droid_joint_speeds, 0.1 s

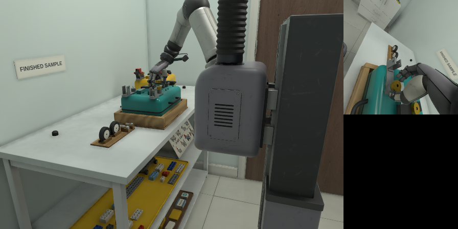R joints 153 19 -48 90 46 -75 -124, 407 -403 926, 1 -1 -100, 60 80 0, 33, tips 12 16 104, 20 62 105, 5 62 105, -8 34 55. Torso joints 637. Base. Camera -30 613 1153, 33 -89 -31, -94 -34 -1

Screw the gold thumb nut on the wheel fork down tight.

[-0.40, 0.28, 0.52, -0.85, -0.90, -0.91, -1.04, 0.59, 0.000, 0.000, 0.000, 0.000, 0.000, 0.000, 0.000, 0.000, 0.000, 0.000, 0.000, 0.000, 0.000, 0.000, 0.000, 0.00]
